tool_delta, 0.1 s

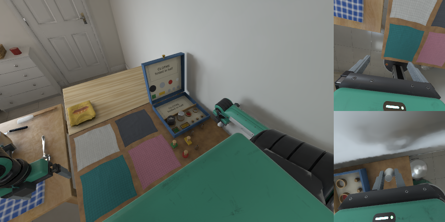R 365 707 514, 26 95 16, 51 0 -86, 29. L -408 502 101, 0 100 0, 85 0 53, 110. Base. Head -31 49. Camera 1577, 0 75 66, 100 0 0

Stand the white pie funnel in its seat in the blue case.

R497461498500500500497 L500500500500500500500 B500500500
